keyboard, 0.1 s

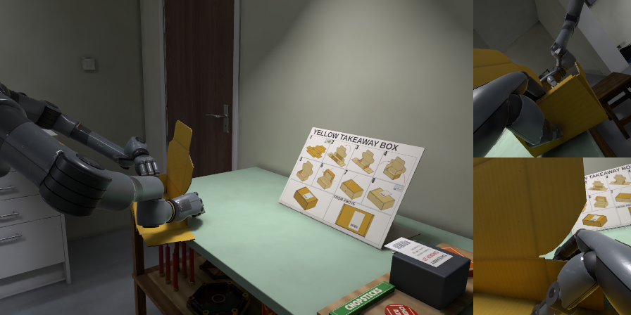R -146 426 1091, -8 54 83, 91 -31 29, 44, tips 20 -17 120, 23 37 110, 6 49 120, -13 53 120. L -317 408 1251, 28 83 -49, -41 56 72, 14, tips 14 -28 124, 25 -58 124, 6 -58 124, -14 -62 121. Base. Camera 1261, 0 23 97, 100 -2 0

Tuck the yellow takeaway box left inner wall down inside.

R> x1 L> x14
